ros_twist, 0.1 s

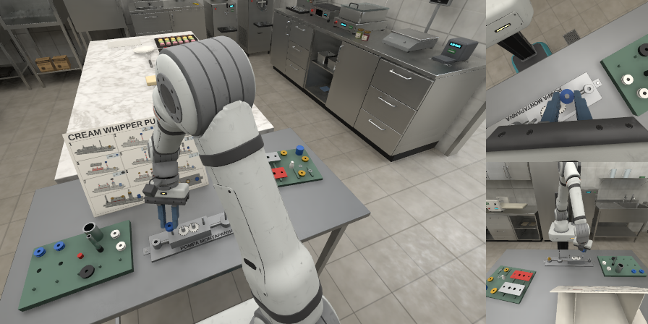R 428 179 120, -38 19 -90, 42 91 1, 24. Base. Camera 0 119 715, 68 -27 -68, -37 -93 0

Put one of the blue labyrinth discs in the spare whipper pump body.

twist: {linear: {x: 0.013, y: -0.235, z: 0.071}, angular: {x: 0.06, y: -0.01, z: 0.56}}
gripper: {position: 0.015}
cmd_vel: {linear: {x: 0.000, y: 0.000}, angular: {z: 0.00}}
